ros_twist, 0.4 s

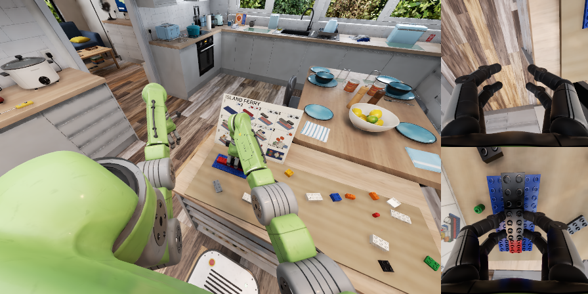R 535 181 60, 0 0 -100, -100 -7 0, 25, tips 18 -20 145, 18 21 146, -18 21 146, -18 -20 146. L 438 494 146, 0 0 -100, -24 -97 0, 44, tips 18 29 147, 18 -30 147, -18 -30 147, -18 30 146. Base. Camera 102 39 681, 59 31 -75, 46 -89 0

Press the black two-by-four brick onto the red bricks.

right_twist: {linear: {x: -0.002, y: -0.001, z: -0.036}, angular: {x: 0.00, y: 0.00, z: 0.00}}
right_gripper: {position: 0.010}
right_thumb: {thumb_x: 0.000, thumb_y: 0.000, thumb_z: 0.000}
right_index: {index_x: 0.000, index_y: 0.000, index_z: 0.000}
right_middle: {middle_x: 0.000, middle_y: 0.000, middle_z: 0.000}
right_ring: {ring_x: 0.000, ring_y: 0.000, ring_z: 0.000}
left_twist: {linear: {x: -0.002, y: -0.001, z: 0.001}, angular: {x: 0.00, y: 0.00, z: 0.00}}
left_gripper: {position: 0.044}
left_thumb: {thumb_x: 0.000, thumb_y: 0.000, thumb_z: 0.000}
left_index: {index_x: 0.000, index_y: 0.000, index_z: 0.000}
left_middle: {middle_x: 0.000, middle_y: 0.000, middle_z: 0.000}
left_ring: {ring_x: 0.000, ring_y: 0.000, ring_z: 0.000}
cmd_vel: {linear: {x: 0.000, y: 0.000}, angular: {z: 0.000}}
